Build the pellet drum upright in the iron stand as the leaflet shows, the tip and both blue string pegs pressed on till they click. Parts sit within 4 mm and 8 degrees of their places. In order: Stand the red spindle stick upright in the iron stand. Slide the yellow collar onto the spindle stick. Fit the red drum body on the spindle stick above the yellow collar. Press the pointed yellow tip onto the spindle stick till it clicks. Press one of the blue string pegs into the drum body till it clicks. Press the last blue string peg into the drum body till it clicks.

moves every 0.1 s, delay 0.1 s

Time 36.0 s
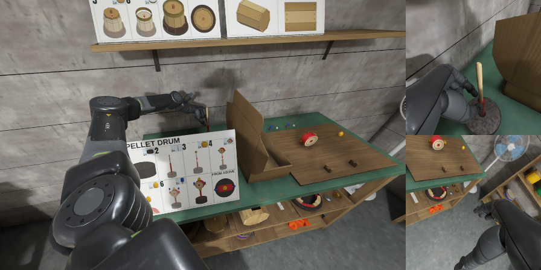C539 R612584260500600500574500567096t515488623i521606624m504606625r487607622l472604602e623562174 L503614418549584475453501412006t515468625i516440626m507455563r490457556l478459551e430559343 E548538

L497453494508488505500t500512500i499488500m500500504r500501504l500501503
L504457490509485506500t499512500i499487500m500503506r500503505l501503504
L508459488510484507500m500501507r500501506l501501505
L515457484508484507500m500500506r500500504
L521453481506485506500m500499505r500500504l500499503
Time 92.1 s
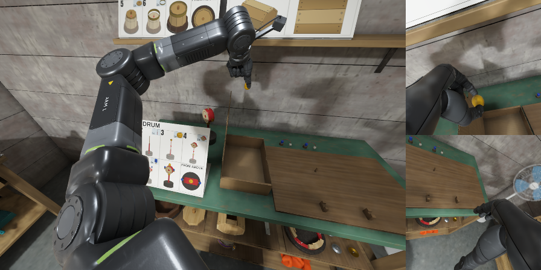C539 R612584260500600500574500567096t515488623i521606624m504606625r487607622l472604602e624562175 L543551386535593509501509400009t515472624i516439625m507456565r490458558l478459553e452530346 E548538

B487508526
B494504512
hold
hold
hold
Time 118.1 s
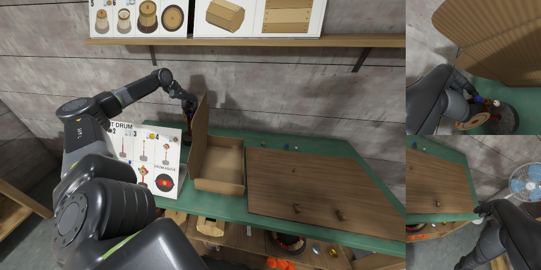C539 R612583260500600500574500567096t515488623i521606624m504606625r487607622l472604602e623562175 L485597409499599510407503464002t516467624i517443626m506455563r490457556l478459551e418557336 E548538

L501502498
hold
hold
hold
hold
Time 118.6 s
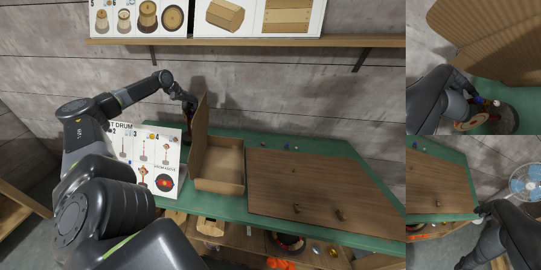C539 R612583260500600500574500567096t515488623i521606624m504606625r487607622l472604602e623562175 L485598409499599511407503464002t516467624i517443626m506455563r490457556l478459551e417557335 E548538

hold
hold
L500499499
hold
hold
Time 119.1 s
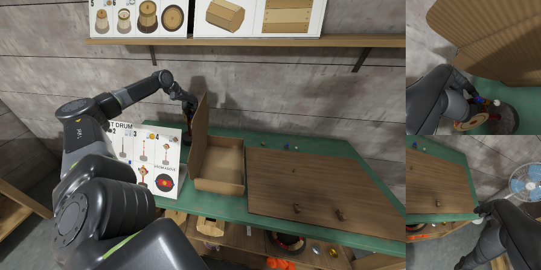C539 R612583260500600500574500567096t515488623i521606624m504606625r487607622l472604602e623562175 L485598409499599511407503464002t516467624i517443626m506455563r490457556l478459551e417557335 E548538

Li502513495
hold
hold
hold
hold
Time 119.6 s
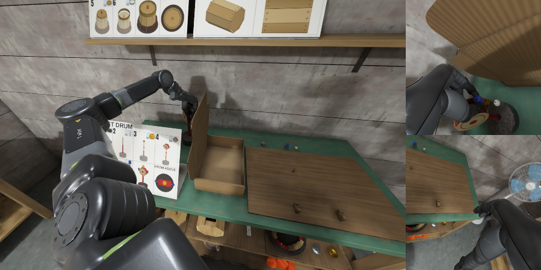C539 R612583260500600500574500567096t515488623i521606624m504606625r487607622l472604602e623562175 L485598409499599511407503464002t516467625i517444626m506455563r490457556l478459551e417557335 E548538

hold
L500499500501500500500
L500500500502500500500
L500501499
L501502499
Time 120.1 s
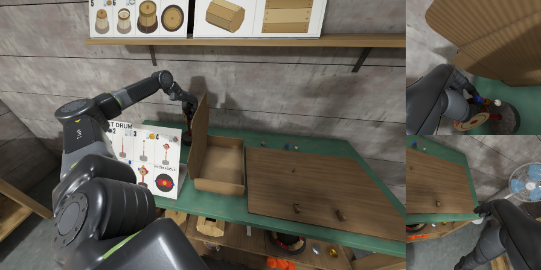C539 R612583260500600500574500567096t515488623i521606624m504606625r487607622l472604602e623562175 L485599410499599513407504464002t516467625i517444626m506455563r490457556l478459551e417557335 E548538

L501502499
L501502499
L501501497502500500500
L502502495503500501500
L503502494504500502500
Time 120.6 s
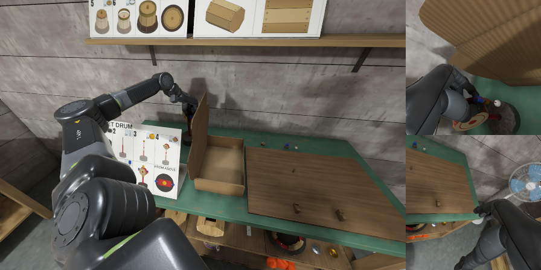C539 R612583260500600500574500567096t515488623i521606624m504606625r487607622l472604602e623562175 L485600409499599514407504464002t516467625i517444626m506455563r490457556l478459551e417558335 E548538

L503502494504500502500
L502503495503500501500
L501505496502500500500
hold
hold
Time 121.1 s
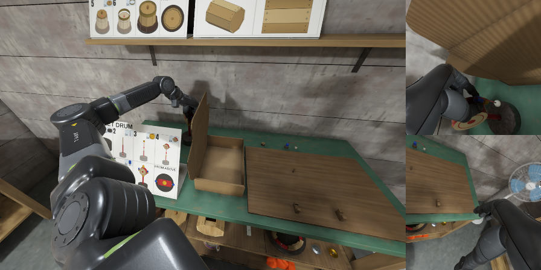C539 R612583260500600500574500567096t515488623i521606624m504606625r487607622l472604602e623562175 L486601407497598519407505464002t516467625i517444626m506455563r490457556l478459551e414560333 E548538

hold
hold
hold
hold
hold
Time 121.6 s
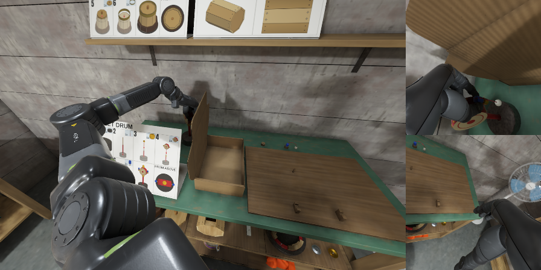C539 R612583260500600500574500567096t515488623i521606624m504606625r487607622l472604602e623562175 L486602407497598519407505464002t516467625i517444626m506455563r490457556l478459551e414560333 E548538

hold
L501503500
hold
L500503500
L500502499t503488497i501512495
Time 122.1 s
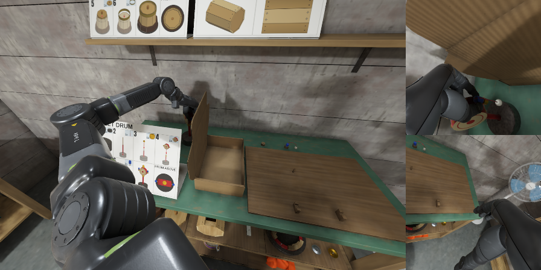C539 R612583260500600500574500567096t515488623i521606624m504606625r487607622l472604602e623562175 L486602407497598519407505464002t516467625i517444626m506455563r490457556l478459551e414560333 E548538

hold
hold
hold
Lt503485496
L501501499500500500500t504477492i504519492m500500501r500500501
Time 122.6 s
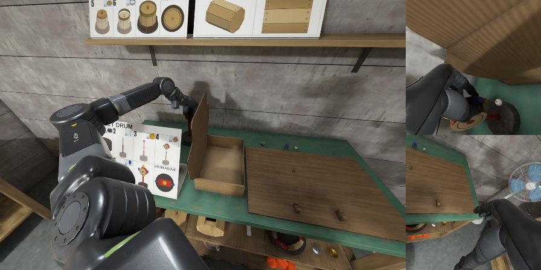C539 R612583260500600500574500567096t515488623i521606624m504606625r487607622l472604602e623562175 L486602407497598519407505464002t516467625i516444625m506455563r490457556l478459551e414560333 E548538

L500501498501500499500t504469487i505527486
L500502498501500498500i506528486
L500504499501500498500r500500499
L500507499500500498500m500500499
L500509499
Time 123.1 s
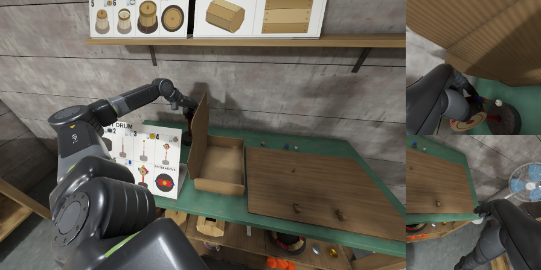C539 R612583260500600500574500567096t515488623i521606624m504606625r487607622l472604602e623562175 L486602407500598521407508464001t516466624i516444625m506455563r490457556l478459551e413561332 E548538

L499510499
L499510499500501501500
L500510499500501502500
L500511498500500502500
L500509498
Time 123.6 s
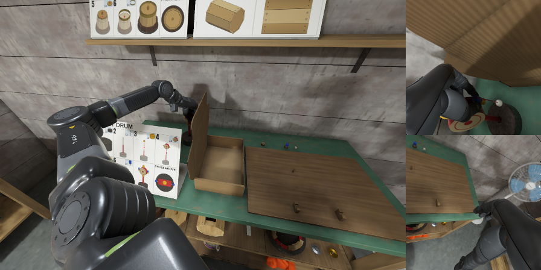C539 R612583260500600500574500567096t515488623i521606624m504606625r487607622l472604602e623562175 L486604407501597522407509465000t513465624i516443626m506455563r490457556l478459551e413561332 E548538

L499505498t508472488i506530485
L499502499498500501500
L499500500497500500500
L500498500
L500498500
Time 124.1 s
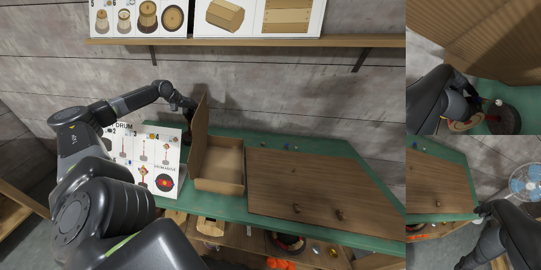C539 R612583260500600500574500567096t515488623i521606624m504606625r487607622l472604602e623562175 L486603407501598521407508464001t514465624i516444626m506455563r490457556l478459551e413561332 E548538

hold
hold
hold
hold
hold
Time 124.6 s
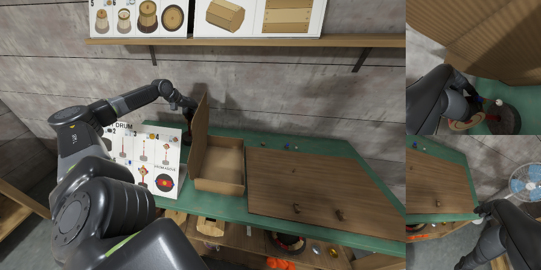C539 R612583260500600500574500567096t515488623i521606624m504606625r487607622l472604602e623562175 L486603407500598520407508464001t516465624i516444625m506455563r490457556l478459551e413561332 E548538

hold
Lt504481493i504519492
L500498499t501495499i501505499
Lt500501500i498500500
L501497499t500502500i492498499
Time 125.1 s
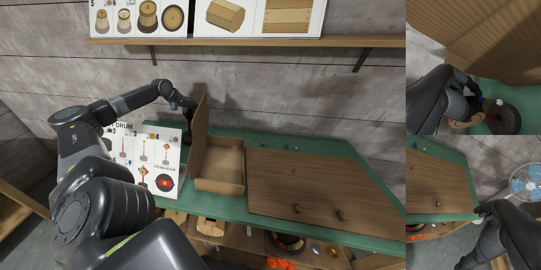C539 R612583260500600500574500567096t515488623i521606624m504606625r487607622l472604602e623562175 L486603407500598520407508464001t515466624i522443626m506455563r490457556l478459551e413561332 E548538

L500488498t501502500i497499499
L500475496t501502500i499498500
L497460493500498500500t500506500i498493500m500500502r500501502l500501501
L495450492500495500500t500511500i498488500m500503504r500503503l501503503
L492445491500492499500t500508500m500501507r500502506l501502505
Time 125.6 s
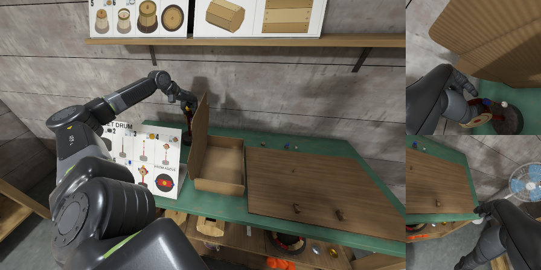C539 R612583260500600500574500567096t515488623i521606624m504606625r487607622l472604602e623562175 L485592406500598520408508462009t515471625i516438626m506455564r490458557l478459551e413560331 E548538

L491444490499490499500m500500504r500501504
L492445489499488499500i500498500m500500503
L497445487500487500500m500499504r500500502l500499503
L508450482500485502500r500500502
L521456478500483504500m500499504r500500502l500500503
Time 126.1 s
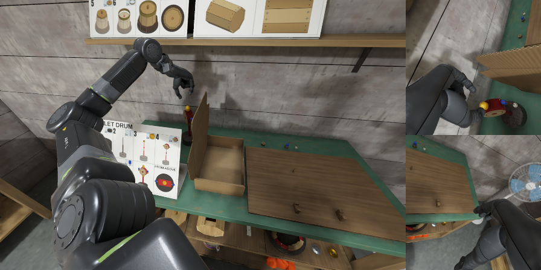C539 R612583260500600500574500567096t515488623i521606624m504606625r487607622l472604602e623562175 L481565401498598520417509445019t515478625i515429626m507457571r490459562l479461557e413559332 E548538

L535467474501482505500r500500502
L544476473501482506500r500500502e529469517
L550485473501483507500m500500501r500500502e534464517
L551490474501484507500e540461516
L548496476501486507500e540465513
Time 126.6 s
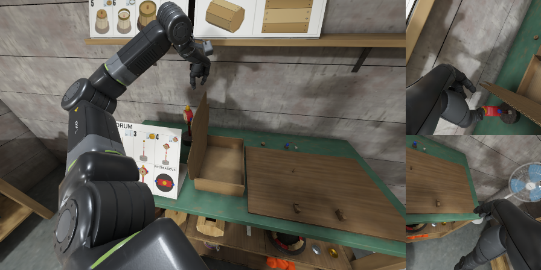C539 R612583260500600500574500567096t515488623i521606624m504606625r487607622l472604602e623562175 L499552388483597518436503423020t515478625i515429626m507456574r490460565l478461559e425546339 E548538

L542498479500488506500
L532499484500491504500
L522499489500493503500
L511499494
hold
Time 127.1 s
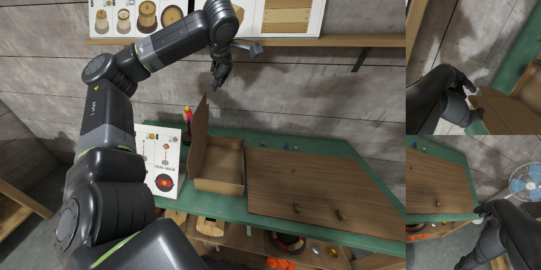C539 R612583260500600500574500567096t515488623i521606624m504606625r487607622l472604602e623562175 L515552380472595515450499413020t515478625i515429626m507456574r490460566l478461559e442533344 E548538

hold
hold
hold
B501500499
B505494490
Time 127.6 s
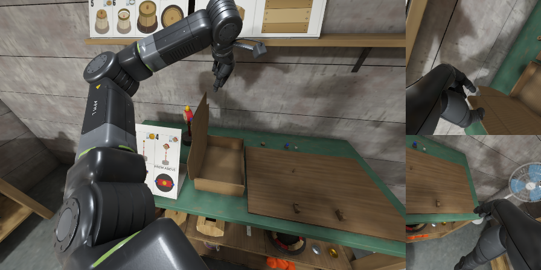C539 R612583260500600500574500567096t515488623i521606624m504606625r487607622l472604602e623562175 L516551380472595515450499413020t515478625i515429626m507456574r490460566l478461559e443532344 E548538

B514484473
B523473455
B529465443
B531462439
B530465443
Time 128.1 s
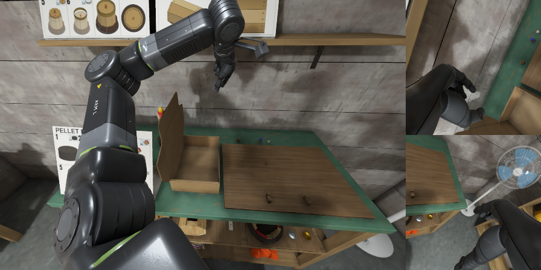C539 R613583260500600500574500567096t515488623i521606624m504606625r487607622l472604602e622562176 L517551379472595515450499413020t515478625i515429626m507456574r490460566l478461559e440531343 E548538

B525471452
B516481469
B506493487
hold
hold
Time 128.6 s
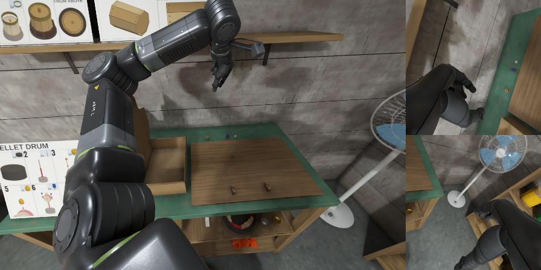C539 R611583260499600500574500567096t515488623i521606624m504606625r487607622l472604602e621562175 L514551380472595515450499413020t515478625i515429626m507456574r490460566l478461559e440532345 E548538

hold
hold
hold
hold
hold
